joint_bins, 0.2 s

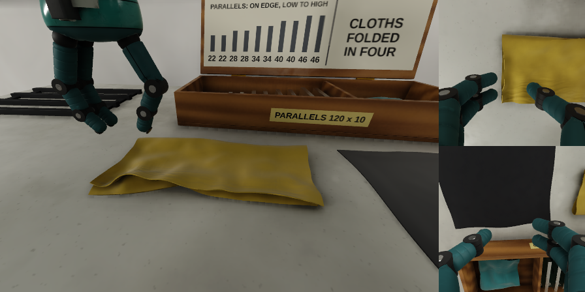R joints 117 86 -88 118 109 -83 -34, 422 -253 153, 0 3 -100, 0 100 3, 51, tips 0 -34 145, 12 33 147, -12 34 146. L joints 126 68 -108 126 -80 65 -12, 392 165 68, 1 2 -100, 0 -100 -2, 37, tips 0 28 146, 12 -26 147, -12 -26 146. Torso joints 440. Base. Head 8 30. Camera 194 13 154, 86 12 -50, 14 -99 0

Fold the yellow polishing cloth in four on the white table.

128 128 128 128 128 128 128 104 128 128 128 128 128 128 128 128 128 124 124 121 127 120 119 131 74 128 128 128 128 128 128 128 128 128 128 128 128 128 128 128
